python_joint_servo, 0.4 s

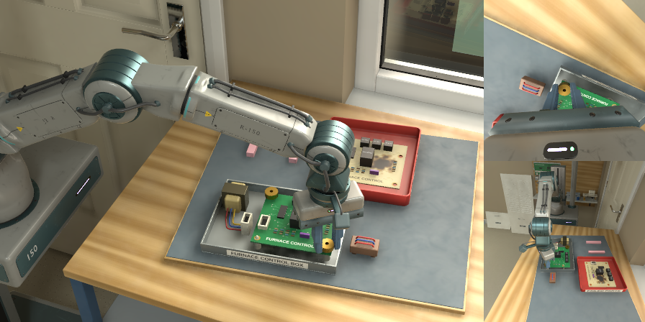R joints -2 54 5 54 -5 72 62, 733 56 57, 0 0 -100, -82 -58 0, 22. Torso joints 513. Base. Camera 1000 -872 1122, -31 68 -67, 93 37 -5
arm.servo_j([-0.040, 0.951, 0.095, 0.934, -0.080, 1.261, 1.076])
arm.gripper.move(0.022)
torso.move(0.513)
base.move(0.000, 0.000, 0.000)

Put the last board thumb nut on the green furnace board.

arm.servo_j([-0.069, 0.951, 0.030, 0.937, -0.024, 1.255, 1.366])
arm.gripper.move(0.017)
